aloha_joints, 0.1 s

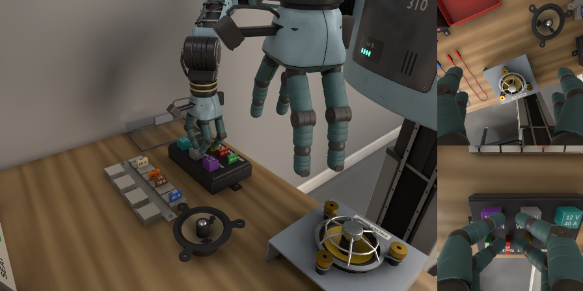R joints 97 50 -114 116 86 -71 131, 411 -180 938, -1 0 -100, 41 -91 0, 11, tips 19 -13 130, 19 14 131, -19 13 131, -19 -13 131. L joints 113 52 -90 121 -69 98 -20, 377 165 1156, 0 0 -100, 0 -100 0, 112, tips 19 66 131, 19 -66 131, -19 -66 131, -19 66 131. Torso joints 763. Base. Camera 536 451 1328, -21 -83 -52, -97 24 1
[1.970, 0.916, -1.577, 2.104, -1.203, 1.712, -0.357, 1.00, 0.019, 0.066, 0.131, 0.019, -0.066, 0.131, -0.019, -0.066, 0.131, -0.019, 0.066, 0.131, 1.686, 0.865, -1.998, 2.016, 1.495, -1.240, 2.294, 0.10, 0.019, -0.013, 0.130, 0.019, 0.014, 0.131, -0.019, 0.013, 0.131, -0.019, -0.013, 0.131, 0.763, 0.000, 0.000, 0.000]

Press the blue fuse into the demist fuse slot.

[1.971, 0.917, -1.575, 2.106, -1.200, 1.713, -0.355, 1.00, 0.019, 0.066, 0.131, 0.019, -0.066, 0.131, -0.019, -0.066, 0.131, -0.019, 0.066, 0.131, 1.642, 0.597, -1.942, 1.744, 1.571, -1.234, 2.286, 0.11, 0.019, -0.014, 0.130, 0.019, 0.014, 0.131, -0.019, 0.014, 0.131, -0.019, -0.014, 0.131, 0.762, 0.000, 0.000, 0.000]
